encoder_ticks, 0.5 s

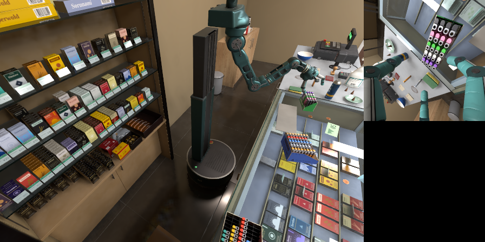R joints -27 24 108 -10 -65 -150, 583 260 1150, 40 36 -84, -91 2 -42, 109, tips 0 -63 152, 54 31 152, -55 32 153. Torso joints 827. Base. Camera 386 -1114 1826, -41 62 -67, 86 51 -5
1740,2326,3277,1929,1305,337,109,0,-63,152,54,31,152,-55,32,153,827,0,0,2048

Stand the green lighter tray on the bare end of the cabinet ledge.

1728,2319,3245,1878,1337,146,109,0,-63,152,54,32,152,-54,31,152,827,0,0,2048
